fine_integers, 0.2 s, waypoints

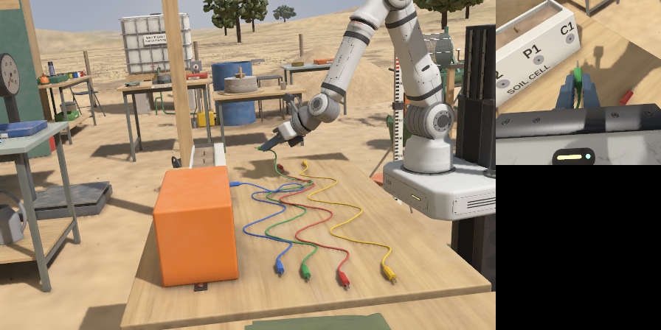R 562 -83 95, 65 -54 -54, -68 -73 -9, 11. Camera 898 1251 431, -19 -94 -27, -97 22 -8
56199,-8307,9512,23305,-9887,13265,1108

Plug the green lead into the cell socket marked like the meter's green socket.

57208,-5096,9395,24635,-7913,13763,44
